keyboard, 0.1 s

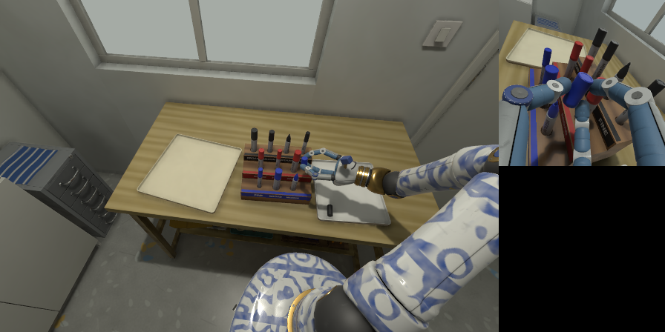R 184 565 452, -88 18 45, 48 17 86, 23, tips 0 -22 147, 15 9 146, -16 10 146. Base. Camera 751, 0 79 61, 100 0 0

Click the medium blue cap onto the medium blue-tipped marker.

> a3 f1 s3 i4 e2 j1 x15
